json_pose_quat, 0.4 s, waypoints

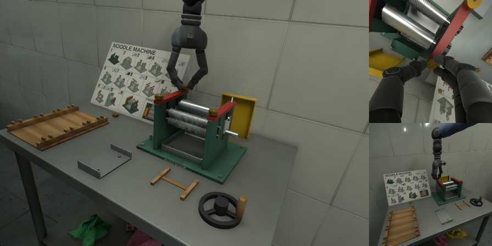R 800 -481 1000, 0 0 -100, 4 100 0, 13, tips 0 -19 176, 15 16 178, -15 17 178. Camera 60 -482 1193, 91 -1 -42, 3 -100 8
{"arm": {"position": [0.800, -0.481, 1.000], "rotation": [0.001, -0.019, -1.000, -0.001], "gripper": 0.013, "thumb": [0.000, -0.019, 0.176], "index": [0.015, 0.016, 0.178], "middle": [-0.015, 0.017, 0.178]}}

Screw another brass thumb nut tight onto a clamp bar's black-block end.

{"arm": {"position": [0.800, -0.480, 1.001], "rotation": [0.001, -0.404, -0.915, -0.002], "gripper": 0.000, "thumb": [0.000, -0.008, 0.173], "index": [0.015, 0.008, 0.176], "middle": [-0.015, 0.010, 0.175]}}
